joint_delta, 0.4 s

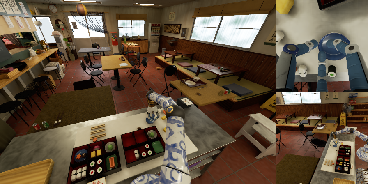R joints 39 70 47 57 -55 77 -37, 609 -229 869, -13 -12 -98, 74 65 -18, 22, tips 0 -19 147, 16 10 146, -16 10 147. Torso joints 553. Base. Camera 24 122 1598, 79 -27 -55, -32 -95 0

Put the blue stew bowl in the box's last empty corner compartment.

R503521490508489465483501t500500500i500500500m500500500 B500500500
